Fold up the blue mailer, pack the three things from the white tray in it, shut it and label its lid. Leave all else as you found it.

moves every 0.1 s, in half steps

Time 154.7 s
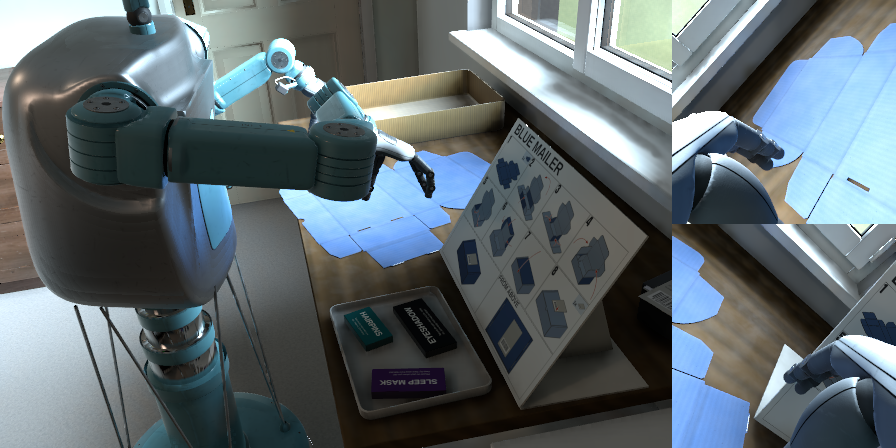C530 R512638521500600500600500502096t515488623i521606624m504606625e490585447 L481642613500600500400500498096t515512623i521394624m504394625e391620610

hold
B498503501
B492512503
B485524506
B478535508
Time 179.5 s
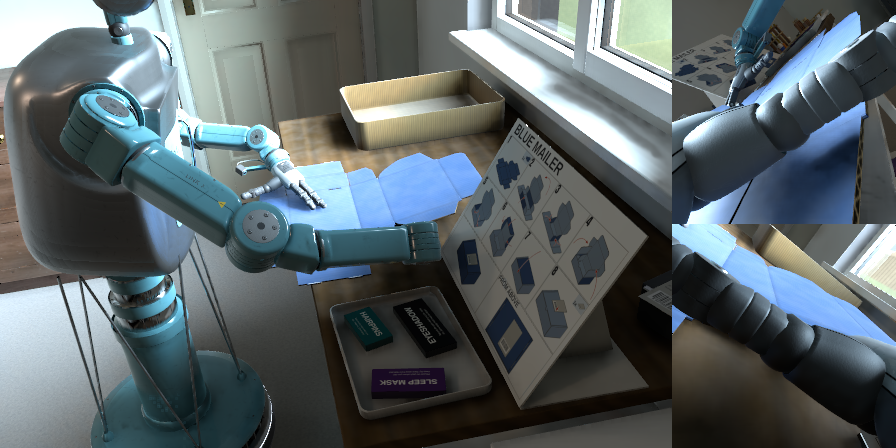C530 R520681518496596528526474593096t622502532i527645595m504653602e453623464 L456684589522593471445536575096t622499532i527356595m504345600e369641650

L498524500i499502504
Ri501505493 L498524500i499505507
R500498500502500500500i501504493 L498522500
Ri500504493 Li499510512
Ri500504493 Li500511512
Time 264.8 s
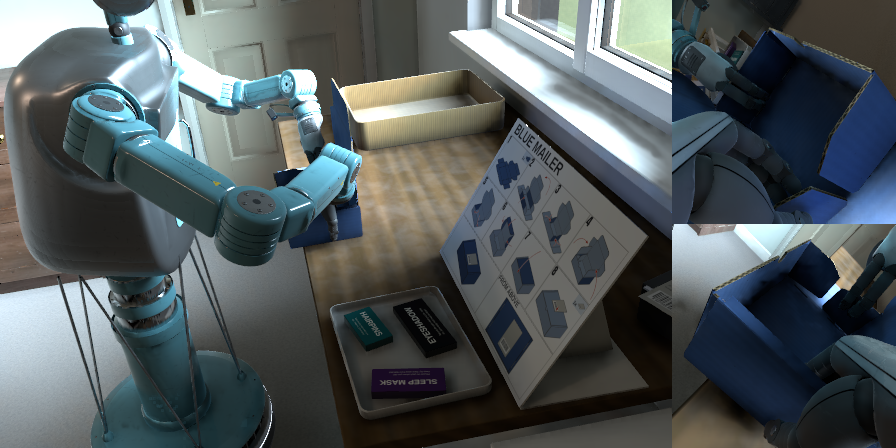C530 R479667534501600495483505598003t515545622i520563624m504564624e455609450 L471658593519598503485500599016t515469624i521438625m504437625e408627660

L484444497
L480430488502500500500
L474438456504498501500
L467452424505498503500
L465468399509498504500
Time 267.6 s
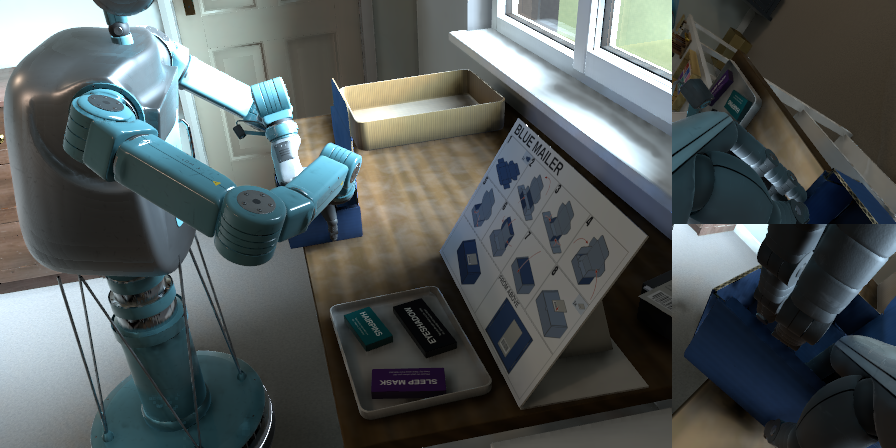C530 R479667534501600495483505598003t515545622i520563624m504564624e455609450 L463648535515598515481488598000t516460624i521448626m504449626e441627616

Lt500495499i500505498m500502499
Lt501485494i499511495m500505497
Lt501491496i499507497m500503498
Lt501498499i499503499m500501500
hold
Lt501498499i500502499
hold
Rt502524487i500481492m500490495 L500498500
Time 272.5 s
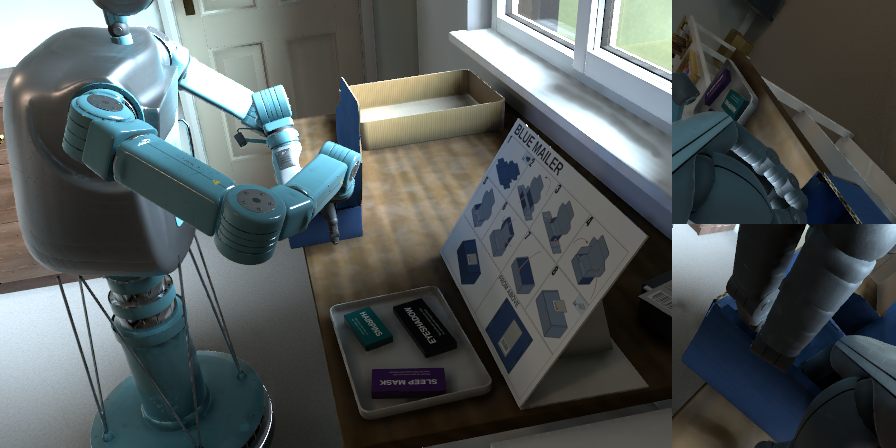C530 R478667535501600494483506598026t515527624i521567625m504567625e455609450 L463651534515598514481489598000t512464623i521457621m505455622e440628616

hold
R502502498
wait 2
R502500500
hold
L499522504
L499524504
Li503490504
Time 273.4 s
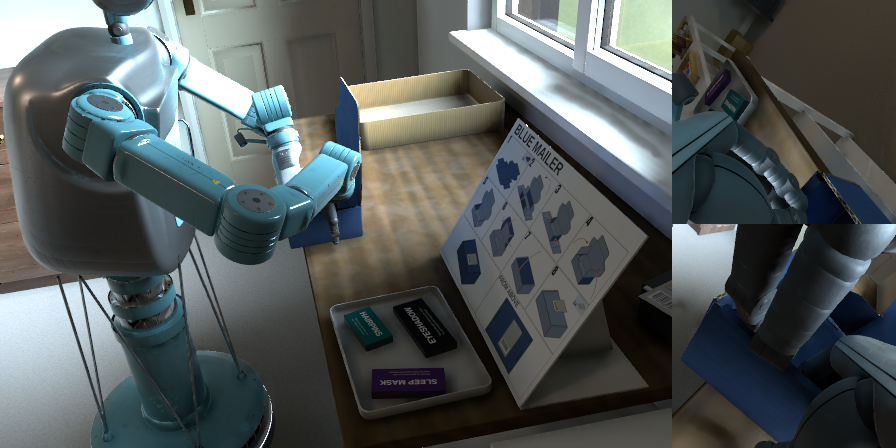C530 R478666535501600494483506598026t515527624i521567625m504567625e455609450 L463651534516598514481489598000t512464623i521457621m505455622e440629616

L499526504
hold
hold
R502498502504500501500t500502500i500497500m500497500 L497516504
R501496504506500501500t501503500m500499500 L497506505
R501494504506500501500t501514496i500491497m500495498 L498488508
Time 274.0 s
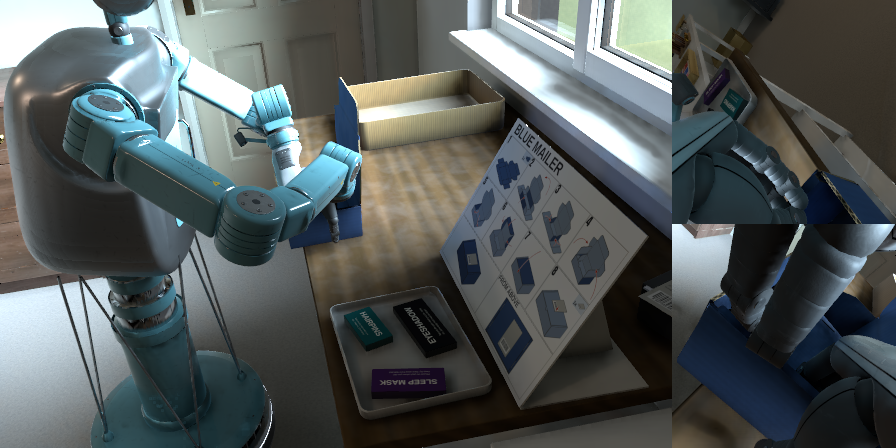C530 R479666536501600497483503598021t515529624i521564625m504566625e454609450 L463651535515598515481488598000t513463623i522454622m505453624e440628616

R499494504506500501500t500501500i500499500m500499500 L498468510
R500496502t501509497i500493498m500496499 L497458524t500493498i500501500m500501499
R500498502502500500500t502517494i499488496m501493498 L492460539t502481492i498512495m500505497
Rt503522491i499485494m501491497 L493472545t499508502i499497501m500498501
Rt501513495i500490496m500496498 L494484538t499508502i499495502m500498501
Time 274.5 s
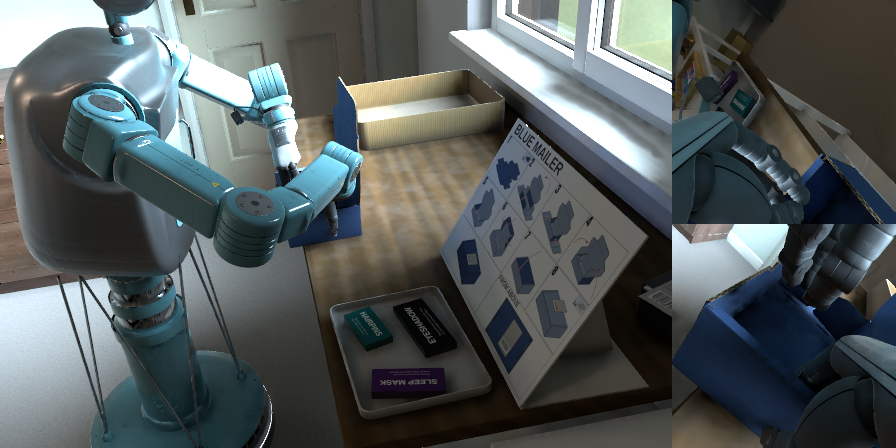C530 R479665536500600500483500599005t516539621i520558623m505559623e454610450 L461643542515598515481488598000t513458622i524452623m504451625e441625621

Rt500506499i500494499m500499500 L496494522
Rt500498501i500499500m500501501 L498500508t500502501i499500501
Rt500497501i500500501m500502501 Lt501500501i499501500
Rt500496501i500501500 Lt501499501
R500498500m500500501 L500500502t501501500i499494500m500492500
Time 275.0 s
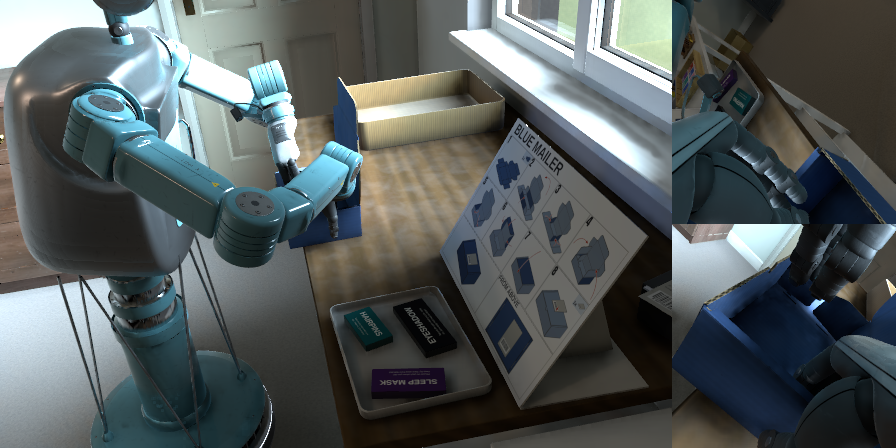C530 R479665536500600500483500599010t516535623i521559625m504561624e454609450 L461642545515598515481488598002t513465624i522448625m504449625e441625623

R498484500 L498500522494500499500t501506500i500487500m500487500
R498464500t499496501i500504501m500502500 L495500546488500498500t501512500i500483500m500484500
R498440500 L489498573482500496500t501515500i500482500m500483500
R498426502t500497501m500502500 L487496593478500496500t501517500i500483500m500482500
R494428509 L485496603475500495500t501514500i500487500m500485500
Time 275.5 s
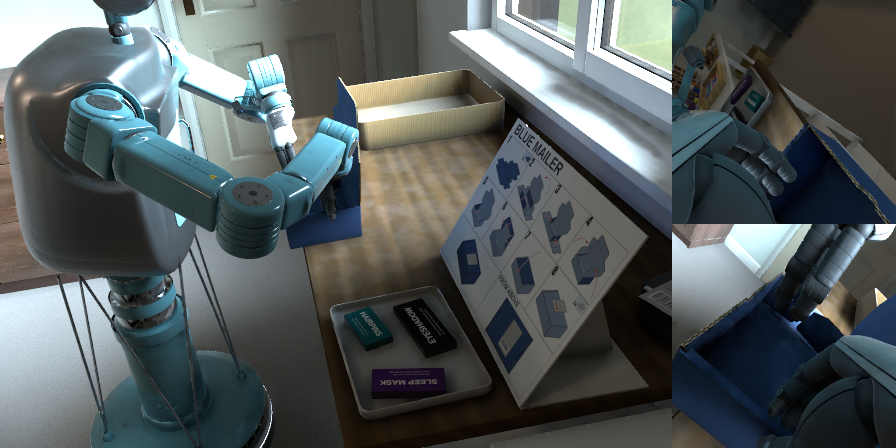C530 R478651536501600500483500599017t515531624i521563625m504563625e455605448 L459641561518598500481503598046t515484624i522423626m504423625e430627641

R490442520500502502500e516470509 L485498605475500495500t500508500
R483470542500508502500 L485500605476500495500t500503500i499497500
R477498561500516500500 L485500605476500495500
R475524572500522500500 L485500605475500495500
R477540571500524500500 L485498603475500495500
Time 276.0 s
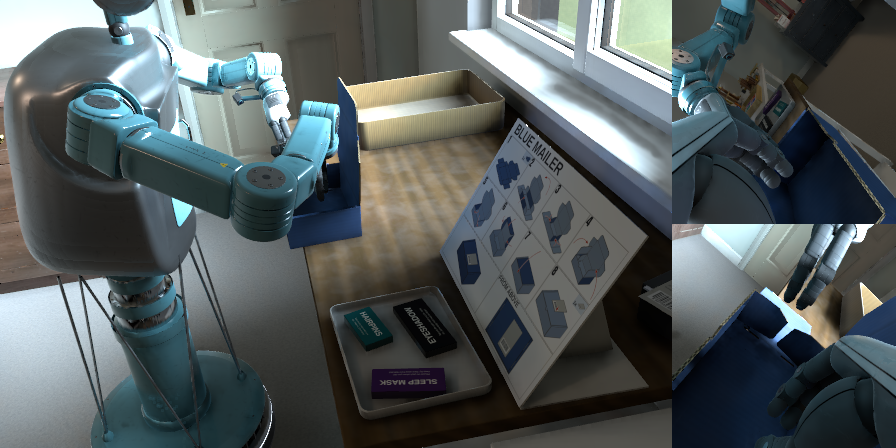C530 R473649550500600499496501600018t515530624i521563625m504563625e460603456 L455640588523595477482527595056t515489624i521418626m504417625e397617671

R485546556502516500500 L488500589478500496500
R490546537 L489504573482500496500
R494544527 L489506563482500496500
R496538518 L487508553484500497500
R498530508 L488510540484500497500
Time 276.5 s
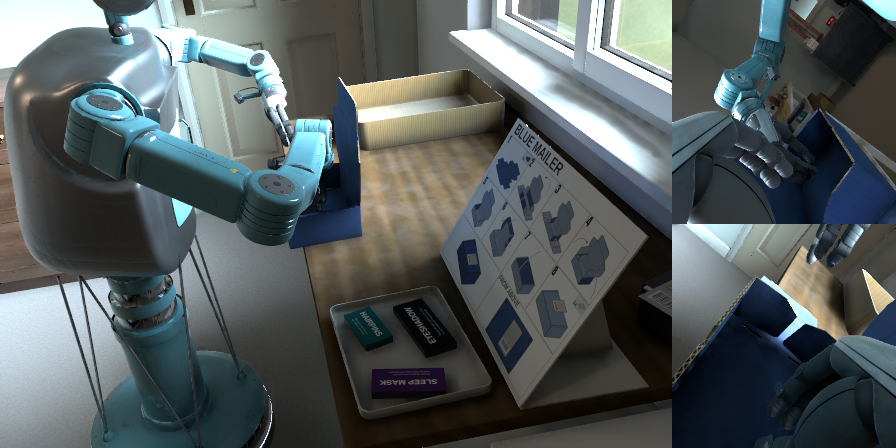C530 R471660559499600500500500600018t515530624i521563625m504563625e461610464 L452641605526589462483543589056t515489624i521418626m504417625e379595680

R500526500 L487512536486500497500
R500526500 L487512536486500497500
R500524500 L487512536486500497500
R500526500 L482518547480500496500
R500528500 L474526570471502494500
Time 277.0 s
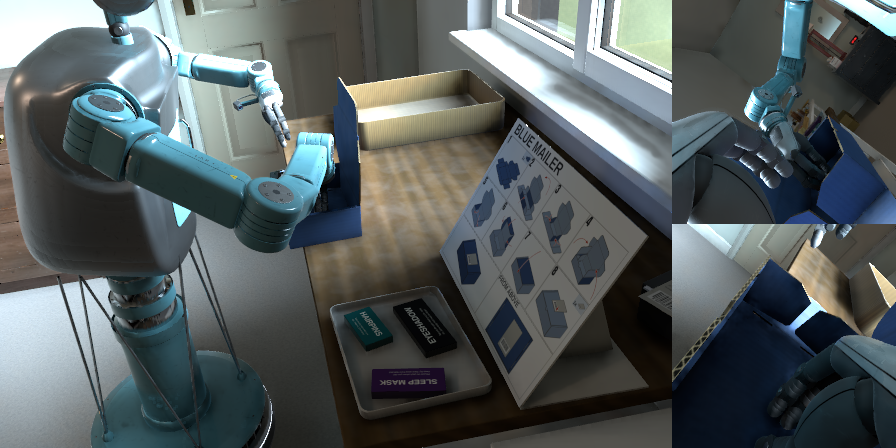C530 R471667559500600500500500600018t515530624i521563625m504563625e459613465 L448644616529580448485557581056t515489624i521418626m504417625e367604676

R500528500 L469536581465500493500
R500524500 L473546574467500493500e478574457
R500528498 L483550554473500494500e500570461
L494546529482502498500e512552472
Rt499503500 L502534511490502500500e513530484
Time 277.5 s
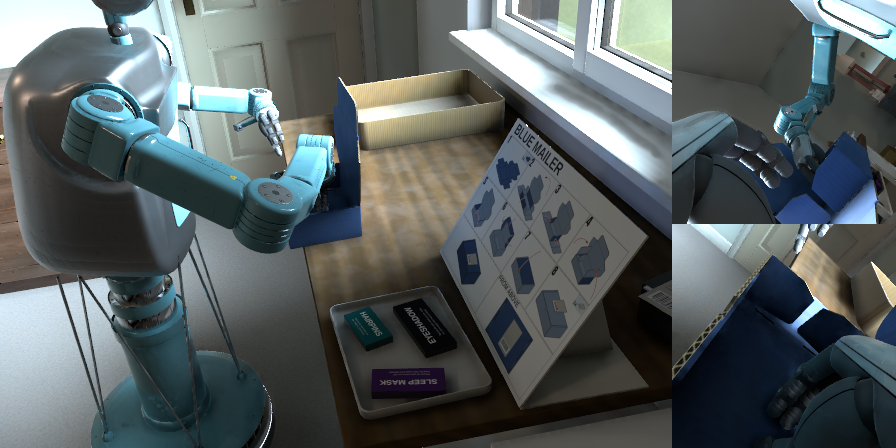C530 R471667559500600500500500600020t516528624i521563625m504563625e459614465 L443655630533563430489576564056t515489624i521418626m504417625e362623666

R499528496 L504516503
R499528496500500500500
hold
Rt499504499i501500500
hold
Rt499505499
Rt498505500i500501501 L504502501
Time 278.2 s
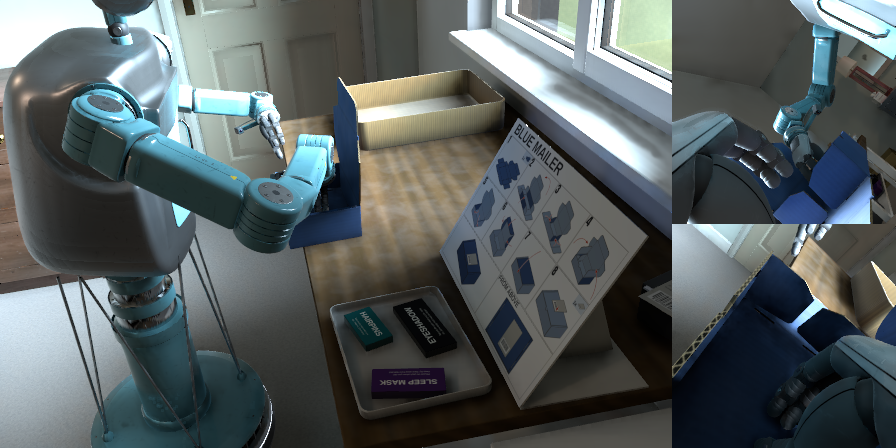C530 R471667559500600500500500600020t516528624i521563625m504563625e459614465 L443656630533563430489577563056t515489624i521418626m504417625e363624665

Rt498506500
hold
Rt498506499
hold
Rt497506499 L504502503t500497500i500502500m500502500
Rt497507499 L502510500t500494500i500505500m500505500
Lm500505500
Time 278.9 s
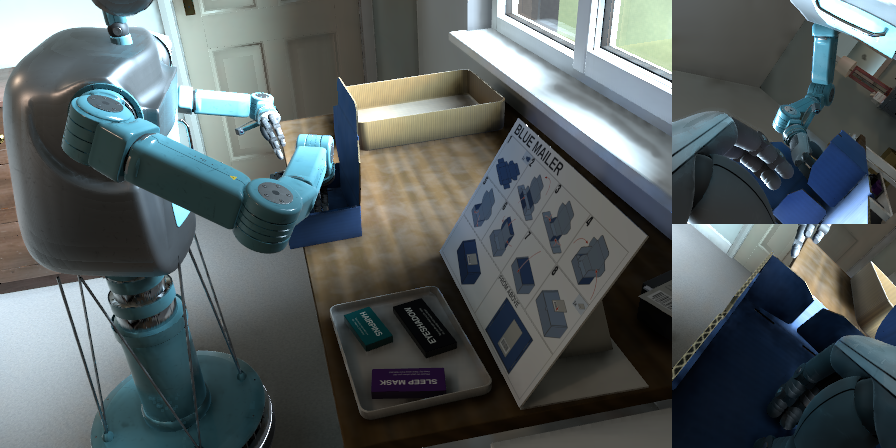C530 R471667559500600500501500600019t516529625i521563626m504563625e459614465 L443657630533563430489577563050t515485624i521421626m504421625e364624665

Rt497507498 L502506500t500495500i500505500m500505500
Rt497507498 Lt500496500i500505500m500505500
Lt500496500i500505500m500505500
R502502500t497508498i500501500 Lt500496500i500506500m500505500
Lt500496500i500506500m500505500
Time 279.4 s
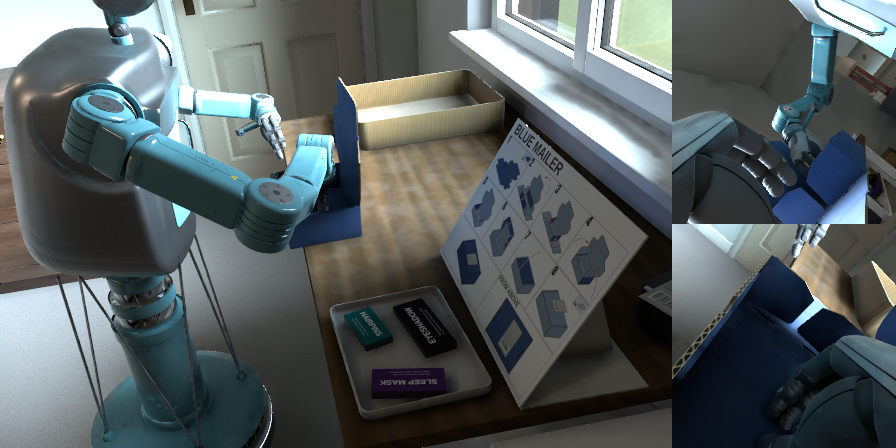C530 R471667559500600499500501600013t513535623i521564626m504563625e459614465 L443657630533563429489577563036t515479624i521429626m504428625e364625665

Rt500501500 Lt500496500i500506500m500505500
Rt502496501 Lt500496500i500506500m500505500
Rt502495501 Lt500496500i500506500m500505500
Lt500495500i500506500m500505500
Lt500495500i500506500m500505500
